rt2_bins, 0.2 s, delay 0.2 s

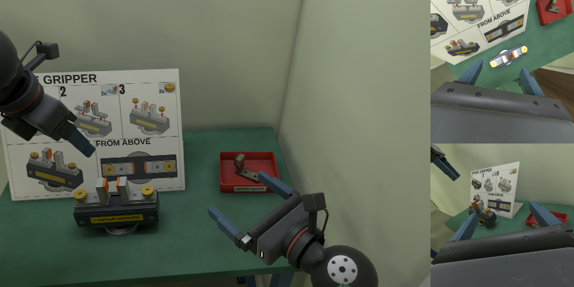R 551 -245 1077, 66 75 -7, 75 -66 4, 110. L 566 64 1149, 36 -13 -92, -39 -92 -3, 81. Camera 160 -253 1539, 74 10 -66, 15 -99 2

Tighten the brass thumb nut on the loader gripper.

0 128 128 128 128 128 128 0 129 128 128 128 128 128 68
